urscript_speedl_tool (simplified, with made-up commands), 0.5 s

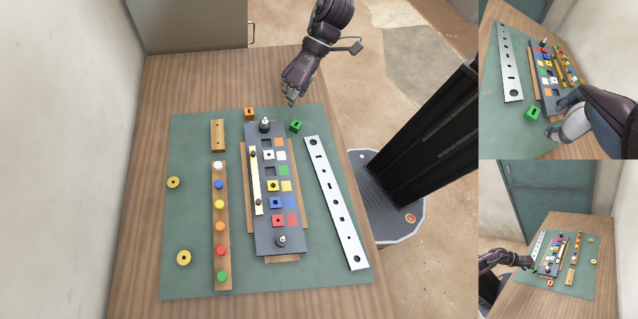R 133 503 436, 0 100 0, -67 0 -74, 19, tips 12 18 105, 13 62 106, 5 36 62, -8 34 55, -18 33 50. Base. Camera 599, -3 89 46, 100 3 0

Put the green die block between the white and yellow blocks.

speedl(in_tool([0.042, 0.035, 0.083, 0.02, 0.00, -0.19]), a=5)
rq_move(195)
set_thumb([0.000, 0.000, 0.000])
set_index([0.000, 0.000, 0.000])
set_middle([0.000, 0.000, 0.000])
set_ring([0.000, 0.000, 0.000])
set_little([0.000, 0.000, 0.000])
set_base([0.000, 0.000, 0.000])
